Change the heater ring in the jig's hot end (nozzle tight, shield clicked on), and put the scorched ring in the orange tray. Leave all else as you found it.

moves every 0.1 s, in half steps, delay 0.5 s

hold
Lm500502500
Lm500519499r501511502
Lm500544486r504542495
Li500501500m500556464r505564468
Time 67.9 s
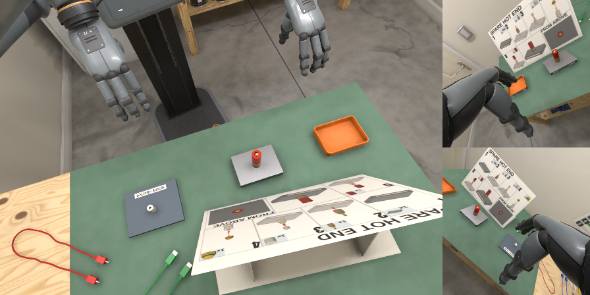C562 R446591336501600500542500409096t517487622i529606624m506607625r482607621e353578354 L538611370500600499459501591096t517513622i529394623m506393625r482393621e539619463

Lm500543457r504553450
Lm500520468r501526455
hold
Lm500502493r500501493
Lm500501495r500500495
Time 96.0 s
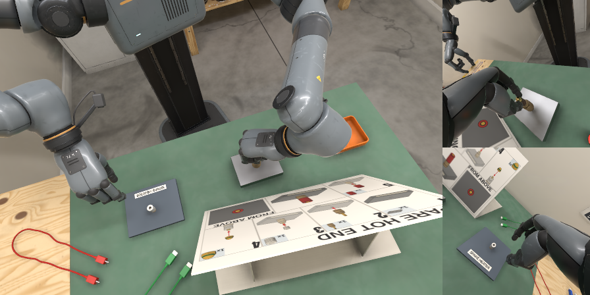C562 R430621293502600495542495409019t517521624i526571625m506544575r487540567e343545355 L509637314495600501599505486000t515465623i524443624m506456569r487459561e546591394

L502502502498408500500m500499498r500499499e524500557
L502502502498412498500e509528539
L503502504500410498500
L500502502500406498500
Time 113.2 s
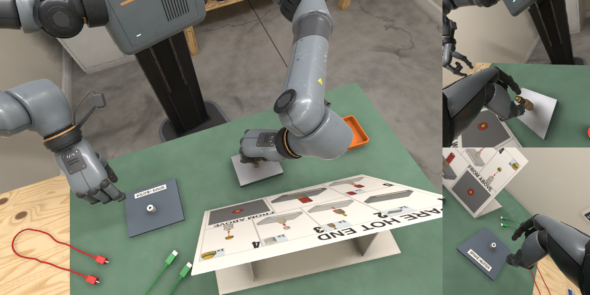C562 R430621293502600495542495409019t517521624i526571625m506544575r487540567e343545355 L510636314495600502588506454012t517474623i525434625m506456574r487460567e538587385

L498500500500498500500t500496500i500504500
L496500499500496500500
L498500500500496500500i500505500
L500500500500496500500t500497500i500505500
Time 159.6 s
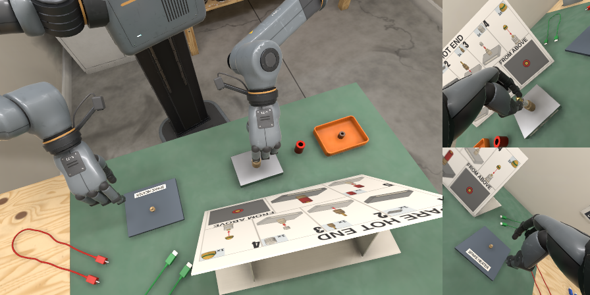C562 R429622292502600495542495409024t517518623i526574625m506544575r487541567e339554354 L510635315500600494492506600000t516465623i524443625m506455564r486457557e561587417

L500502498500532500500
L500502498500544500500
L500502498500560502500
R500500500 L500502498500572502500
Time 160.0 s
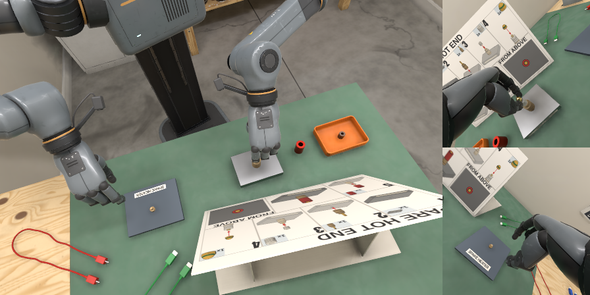C562 R429622292502600495542495409024t517518623i526574625m506544575r487541567e339554354 L510636315500600495495505600000t516465623i524443625m506455564r486457557e561587417

L502502498500576500500
L501502496500578500500
L499502496502582500500
L498502498500590502500
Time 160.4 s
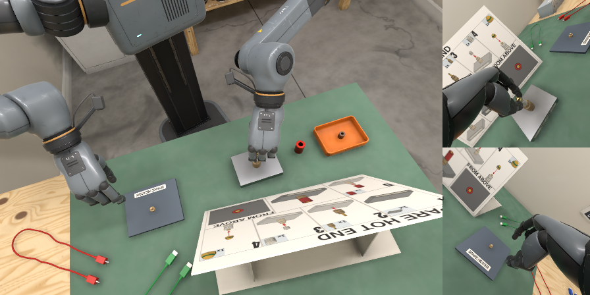C562 R429622292502600495542495409024t517518623i526574625m506544575r487541567e339554354 L510636314499600495528505596000t516465623i524443625m506455564r486457557e563583419

L498502498500596502500t505486495
L496502501500600502500e447516416
L496502501502600500500
L496502501502598500500
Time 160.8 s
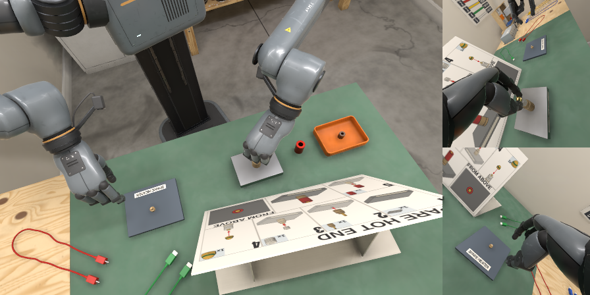C562 R429622292502600495542495409024t517518623i526574625m506544575r487541567e339554354 L510636314497600497576505564000t516465623i524443625m506455564r486457557e560581413

L496500503502592500500
L497498505502580498500
L497498505502554498500
L499496504502524498500e477488482
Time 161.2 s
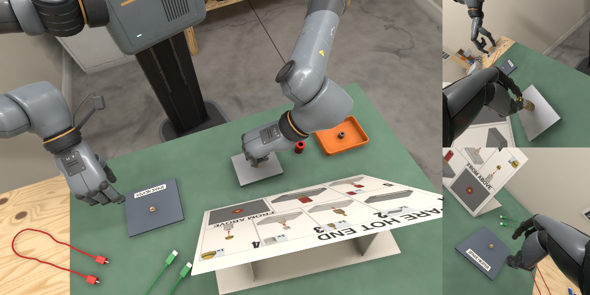C562 R429622292502600495542495409024t517518623i526574625m506544575r487541567e339554354 L509636314494600499600506498000t517465623i524443625m506455564r486457557e550585397

L500494502
R500498502
hold
hold
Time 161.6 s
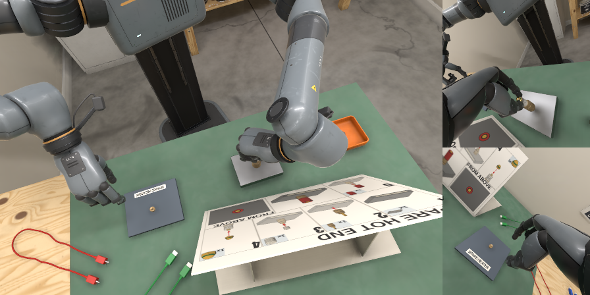C562 R429623292502600495542495409024t517518623i526574625m506544575r487541567e339554354 L509636314494600503583506445000t518466623i524443625m506455564r486457557e536585383

L500500502t501492498i499507498
L502504500500496500500t499500500i500501500
L502504500500494500500t500501500i500499500
L502502500500490500500t501502500i500499500
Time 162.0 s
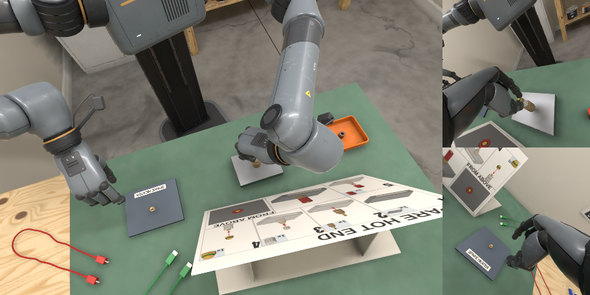C562 R429622292502600495542495409024t517518623i526574625m506544575r487541567e339554354 L509635314495600503582506443000t518466623i524443625m506455564r486457557e535584382

L502502500500474500500t501502500i500498500
L502502500500456500500t500503500i500498500
L504500499500432498500t500506500i501492499m500501504r500501504
L504498501500410498500t500505500i501494499m500501507r500502506e578502580
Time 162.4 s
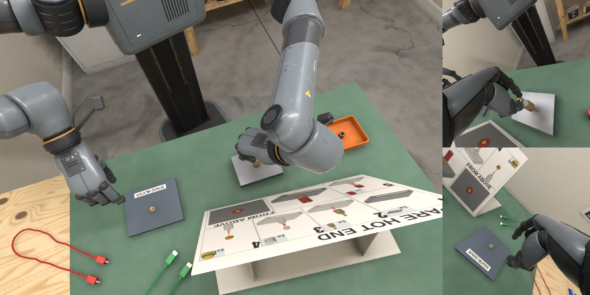C562 R429622292502600495542495409024t517518623i526574625m506544575r487541567e339554354 L509636314495600503583506445002t517467623i525442625m506455564r486457557e535584382

L503498504500400500500t500503500m500501508r500502507
L503500504498400502500i500499500m500500506r500501505e569486594
L502500502498402500500m500500505r500500504
L502500502500404500500t499500500
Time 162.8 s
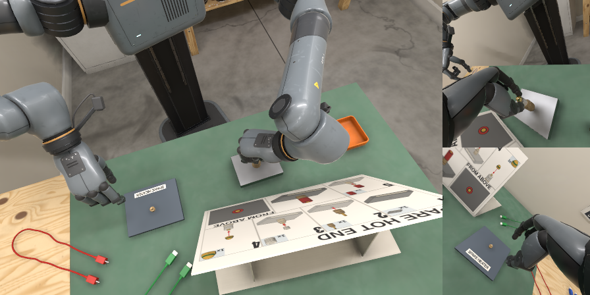C562 R429623292502600495542495409024t517518623i526574625m506544575r487541567e339554354 L509636313496600502597505474007t517470623i525438625m506455564r487458557e544586390

L500500502498412500500
L499500504498418500500
Re498500500 L499500504498422500500e511504531
L498500502498420500500
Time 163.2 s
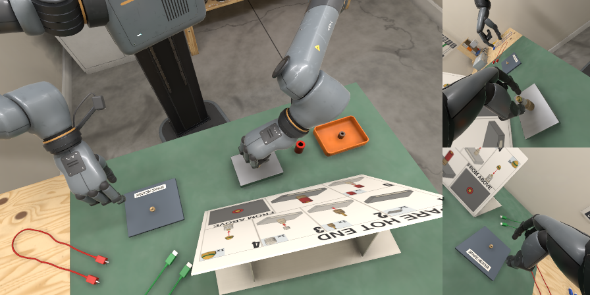C562 R429622292502600495542495409024t517518623i526574625m506544575r487541567e339554354 L510636314496600498589504546012t517473623i525434625m506456573r487460565e558582408

L498500502498416498500
L496500503500408498500
L498500502500402498500
L498500500499400496500
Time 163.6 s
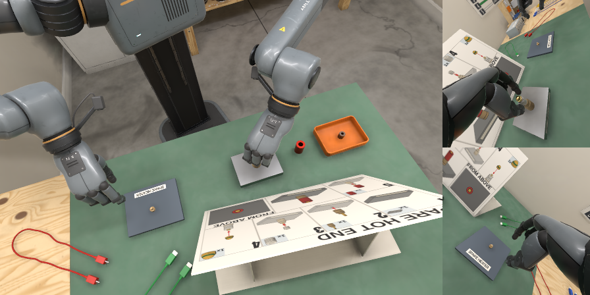C562 R429622292502600495542495409024t517518623i526574625m506544575r487541567e339554354 L510636314498600496544504590012t517473623i525434625m506456575r487459566e562579418

L498498500499398496500e457526424
L498498500499410496500
L498498502499428496500
L498500502502454498500
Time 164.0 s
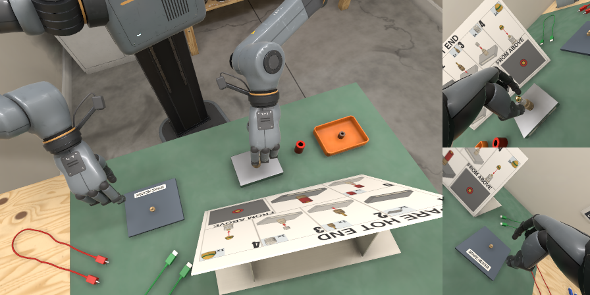C562 R429622292502600495542495409024t517518623i526574625m506544575r487541567e339554354 L510636315500600496479504598012t517473623i525434625m506456575r487459566e561586414

L500500502502482498500
hold
hold
Lt500499500
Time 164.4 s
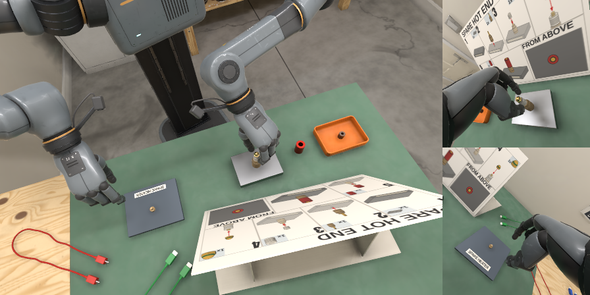C562 R429622292502600495542495409024t517518623i526574625m506544575r487541567e339554354 L510636315503600496423505564012t517473623i525434625m506456575r487459566e552592401

L500502498500504500500t500495500i499504500
hold
L502500500500504500500t500495500
L502500502500504500500t500496500i499504500
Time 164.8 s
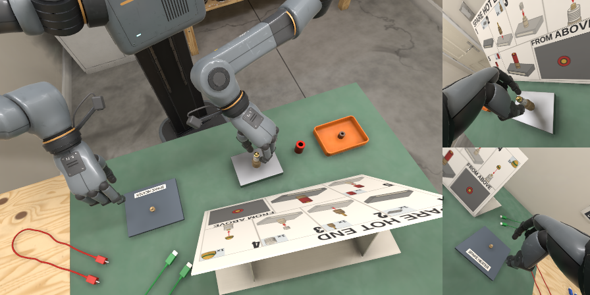C562 R429622292502600495542495409024t517518623i526574625m506544575r487541567e339554354 L510636316504600497419505558012t517473623i525434625m506456575r487459566e550592399

L500500502500504500500t500496500
L500500500500504500500t500496500i499504500
L500500500500506500500t500499500i500501500
L500500500500512500500t501495498i500505498m500500499r500500499e507490507
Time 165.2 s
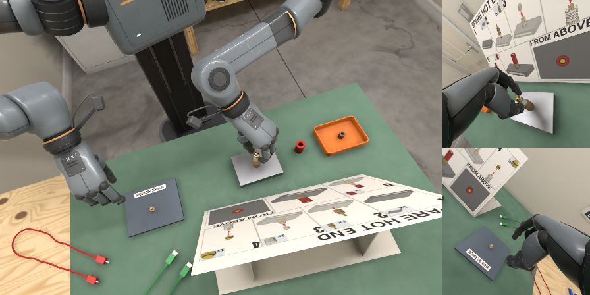C562 R429622292502600495542495409024t517518623i526574625m506544575r487541567e339554354 L510636315504600496420505560005t517469623i525438625m506456575r487459566e551592399

L500500500500518500500t501489496i499510496m500500497r500500497
L502500500500534500500t502486495i499513495
L502498500500552502500t502487496m500500497r500500497
L502498500500574502500m500500497r500500497
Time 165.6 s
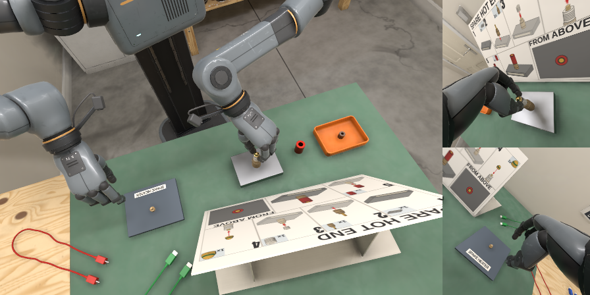C562 R429622292502600495542495409024t517518623i526574625m506544575r487541567e339554354 L510636315504600496422506563001t516466624i525440625m506456575r487459566e551592400

L502498498500590502500m500500497e537472563
L502498498498596502500m500500497r500500497
L502498498498596502500m500500497r500500497
L500498498498590502500e512462524
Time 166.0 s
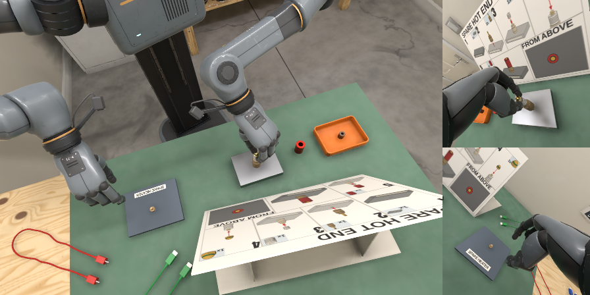C562 R429622292502600495542495409024t517518623i526574625m506544575r487541567e339554354 L510636315503600496441505580000t515465623i524442624m506456572r487459563e556590406

L501498496498582502500t504488496m500500497r500499497e505448503
L501498496500578502500
L501498496500574502500
L499498496500574502500m500499498r500499499
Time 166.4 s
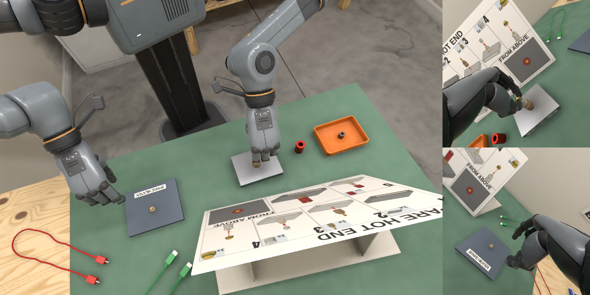C562 R429622292502600495542495409024t517518623i526574625m506544575r487541567e339554354 L510636315500600496506504600000t515464623i524442624m506456568r487459560e562584417

L500498498500580502500
L498498498500588502500e469526438
L497498496500594502500
L495498497500596502500
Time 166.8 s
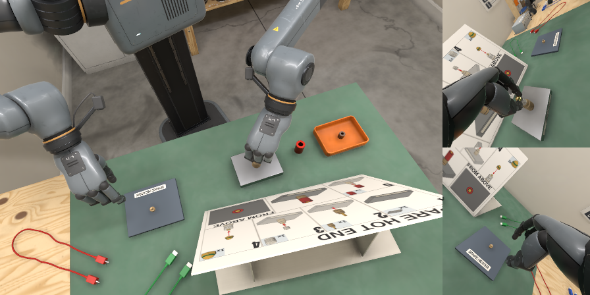C562 R429622292502600495542495409024t517518623i526574625m506544575r487541567e339553353 L510636314497600496560505580000t516464623i524442624m506456565r487458557e562576416

L496498499502598502500
L496498501502596500500e420498408
L496498501500588500500
L498498500502574500500
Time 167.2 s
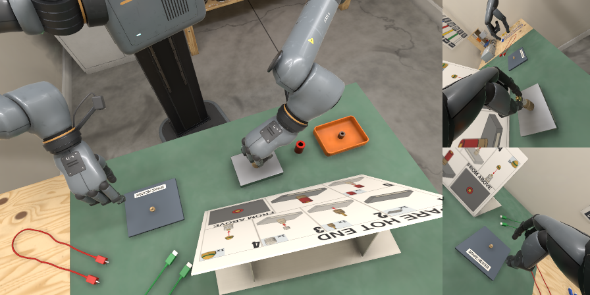C562 R429622292502600495542495409024t517518623i526574625m506544575r487541567e339554354 L510636314495600498596505528000t516464623i525442624m506455564r486457556e556581404

L498498502502546500500
L498498502502518498500
Lt502490497i499511496
Lt502493498i499509497
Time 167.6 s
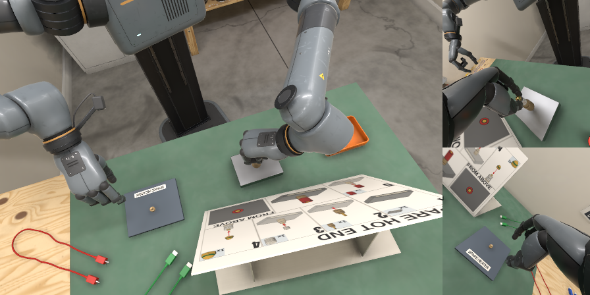C562 R429622292502600495542495409024t517518623i526574625m506544575r487541567e339554353 L509636314494600501592506460000t516464623i525442624m506455564r486457556e541583387

L500498500
hold
Lt502495499i500505498
L500498502500498500500t500499500i500501500
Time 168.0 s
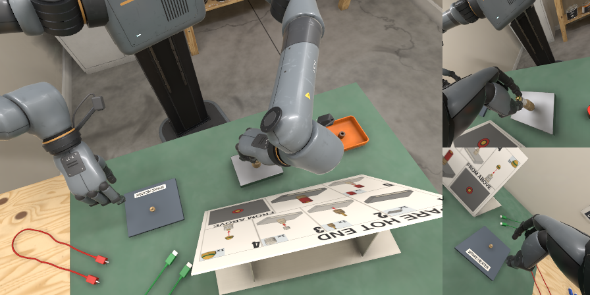C562 R429622292502600495542495409024t517518623i526574625m506544575r487541567e339554354 L509636314495600503582506443000t516464623i525442624m506455564r486457556e534583382

L500500502500496500500t500501500i500499500
L500500500500492500500t500501500i500499500
L500498500500486500500t500502500i500498500
L502498500500472500500t500502500i500497500
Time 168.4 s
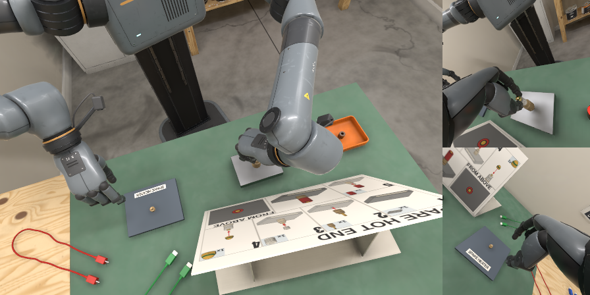C562 R429622292502600495542495409024t517518623i526574625m506544575r487541567e339554354 L509636314496600503582505443000t516465623i525441625m506455564r486457556e534583382

L502500500500450500500t500506500i500495500m500501503r500501503e549500540
L502500502500424500500t501506500m500501507r500502506
L505500503500406500500i500497500m500502507r500503507e581498584
L505498503498400500500i500498500m500500506r500501506
